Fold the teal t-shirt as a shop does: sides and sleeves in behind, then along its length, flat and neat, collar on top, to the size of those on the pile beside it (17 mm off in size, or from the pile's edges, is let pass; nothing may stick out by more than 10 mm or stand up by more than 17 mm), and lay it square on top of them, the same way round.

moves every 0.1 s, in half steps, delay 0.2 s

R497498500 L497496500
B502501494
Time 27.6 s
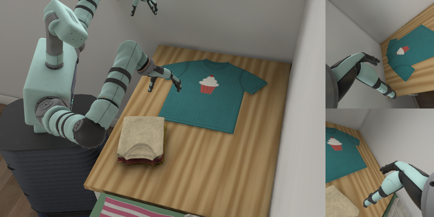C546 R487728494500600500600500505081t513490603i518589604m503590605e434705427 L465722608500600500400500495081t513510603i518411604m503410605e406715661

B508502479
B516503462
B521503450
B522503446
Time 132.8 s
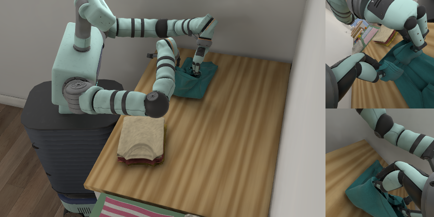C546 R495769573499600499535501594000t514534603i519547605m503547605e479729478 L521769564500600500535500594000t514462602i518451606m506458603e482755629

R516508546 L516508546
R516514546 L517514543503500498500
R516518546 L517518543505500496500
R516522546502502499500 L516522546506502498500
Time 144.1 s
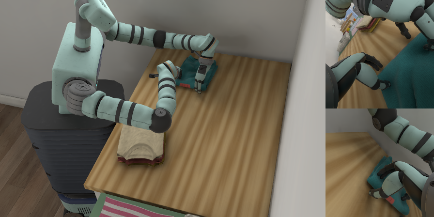C546 R495798581505599512536487592043t512512604i518567606m503567605e479754481 L523798570504600509537491592042t513488604i518434605m503433605e477772629

hold
R498498501 L498498501
L500498503t500501500
R498498501
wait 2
Lt500500501
R497500500m500499500 L498500501
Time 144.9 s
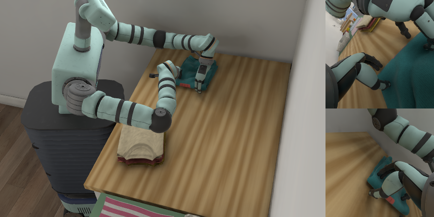C546 R496798581505599512536487592043t512512604i518567606m503567605e479754481 L524799570504600509537490592042t513488604i518434605m503433605e477772629

R498502501
L497500500
hold
R497500500 L498502501
R497502500i500499500 Lt501500499
hold
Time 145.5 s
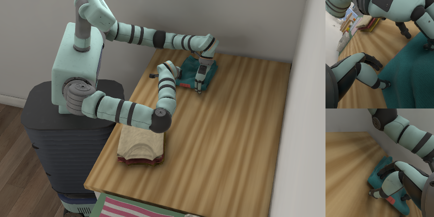C546 R496799581505599512536487592043t512512604i518567606m503566605e479755481 L524799570504600509537490592042t513488605i518434605m503433605e477772629

hold
R500502500m500501500 Lt500501500
Ri500500499 L497502500
hold
Rt500502500i500498500m500499501 L498500501t500498500i500502500m500502500
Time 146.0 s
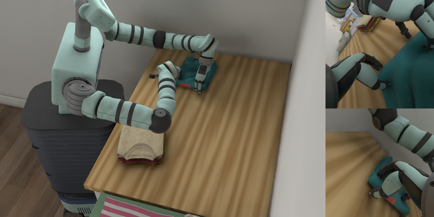C546 R496799581505599512536487592042t512512604i518566606m504566605e479755481 L524799570504600509537490592042t513488604i518434605m503433605e477772629

R500502503500500500500t500506499i500496500m500499500 L500500503t501495500i500503500
Rt500502500i500499500m500499500 L501502504500500500500t500498500i500502500m500502500
R500502503502500499500t500504500i500497500m500499500 L501502504t501495500i500503500m500502500
R501502504t501512498i500492499m500496500 L500500503502500499500t501486498i499509499m500505499
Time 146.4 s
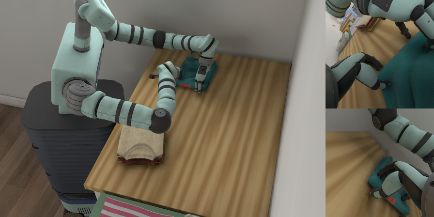C546 R496799582505599513536486592040t513513604i518565605m504565605e479755481 L524799571504599509537490592040t512487604i518435605m503435605e477772629

Rt500502500i500497500m500497501 L500500503t500497500i500502500m500503500
R500502503503500500500t501510498i500493499m500497500 L499500506503500500500t500491499i500506499m500504499
R500502503t502521494i500485497m500492499 Lt501481495i500512497m500507498
R500502503502500499500t503531488i499479494m500489497 L500502503502500499500t503472490i499520494m501511497
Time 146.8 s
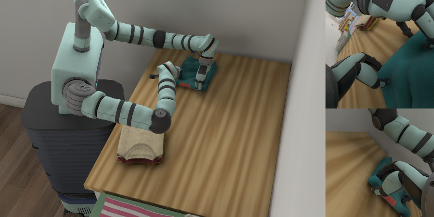C546 R496799582506599514536485592028t513521603i518561605m504562604e479756482 L524799571505599510537488592029t513481604i518441605m503439605e477772629

R500502503502500499500i499482494m500489497 L500502503502500499500t503474489i499518494m501511497
R500502503502500499500t502515493i499486495 L500500503502500499500t502484493i499511496
R501504502502500499500t501511496i500488497m500494499 L500500503504500499500t501488496i500509497m500505499
R501504502503502500500t501510496i500489497 L500500503t501491497i500508498m500504500
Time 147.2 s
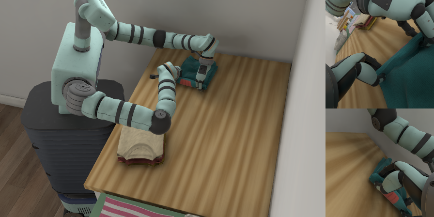C546 R496799583507598516536482592006t514535600i517553603m503555603e479757481 L524800572506599512537486592005t514467600i517451603m504447603e478772629

R501504502504502499500t501509497 L500502503504500499500t501491498
R501504502503500498500t501510497m501494499 L499502506506500498500
R500504503504500499500t501511496 L499502506506500498500m500505499
R501504504506500498500t502515494i500486495m500492498 L502502506506498498500t501488496i500510497m500506499
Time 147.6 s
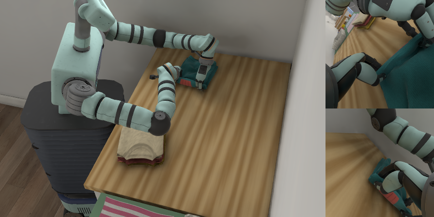C546 R496799584508598519536479591006t513535601i517552604m503554604e478759481 L525800573507599515537483591005t514467601i517450603m504448604e478771629

R502504503507500497500t503520490i500482493m500490497 L502502506506498498500t501485494i500512496m500507498
R501504504507500497500t503522488i500481492m500490496 L501502504507500497500t502481492i499515495m500508497
R501504504507500497500t503524487i499479491m501489496 L501502504509500495500t502477489i499517493m500509496
R500502503509500495500 L499502506510500497500t503475487i499519492m500510496
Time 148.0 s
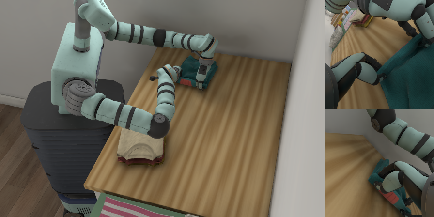C546 R497799584509597524536474590005t514535601i517552604m503553604e478761480 L525799573508598520536479591004t514467602i518451604m504450604e478770629

L498500504507500497500t503473485i498520490m500511495
Rt502525486i496479490m500488495 L500500503t502471484
R500504503500500500500m500487495 L501502504500500500500i498520490m501511495
L500502503i499521490
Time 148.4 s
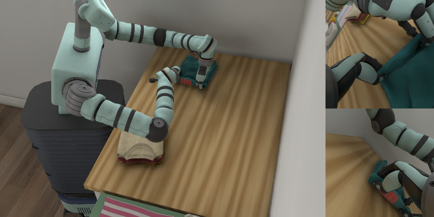C546 R497799585512595529535468588005t515535602i520551605m504553605e476765479 L525799574511596526535472589003t514468603i518453604m503451604e479769629

R500502500t503526486
Lt503470484m500512495
Ri497478490 Lt503470483i498521489
Rt503526485m500487494
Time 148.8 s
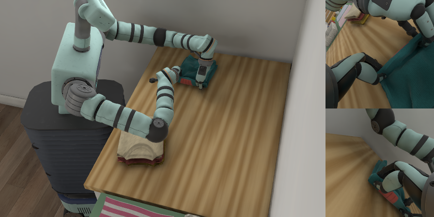C546 R497799585512595529535468588005t515535602i520551605m504553605e476765479 L525799574511596526535472589003t514468603i518453605m504452604e479769629

Lt504469483i498522489m501512494
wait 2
R501496502498500501500i499477489 L500496503m501512494
R501490502496500501500 L500486503498500501500i498522488
R500480503494500502500m500487494 L500476503495500504500t504468482
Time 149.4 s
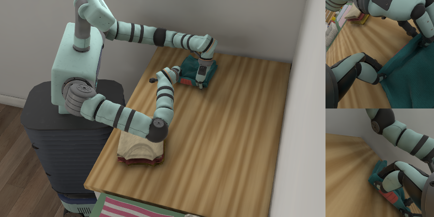C546 R497799585512595529535468588004t514535602i518551605m504552605e476765479 L525799574511596526535472589002t514468603i518453605m503452605e479769629

R498468501493500503500t504527485 L498466501494500502500
R497458500490500503500 L496456501493500503500
R496454501488500504500 L496452501493500503500
R497452500489500506500m500487494 L497452500493498503500i498523488
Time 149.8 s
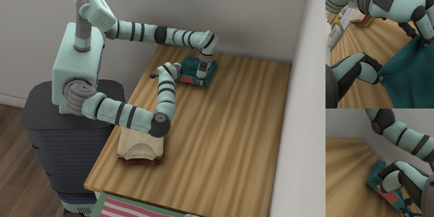C546 R497794585510596525536474590004t513535602i517551605m504552605e478760480 L526794575509597523536476590002t514468603i518453605m503452605e480766630

R498452497489500506500 L499452498490498503500m501513494
R498452497488498504500t504528484 L498450497490498503500
R496450498490498503500 L496452498491498505500
R496450495490498503500i500477489 L496452498491498505500
